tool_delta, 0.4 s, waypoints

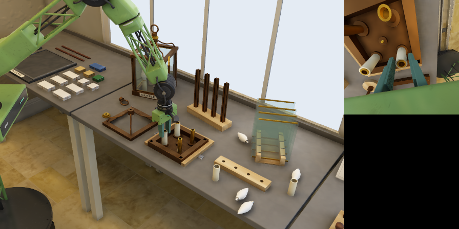R -16 967 1325, 0 100 1, -66 1 -75, 32. Base. Camera 1029, 1 54 84, 100 -2 0

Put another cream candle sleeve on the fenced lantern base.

R500500490500500500506 B500500500
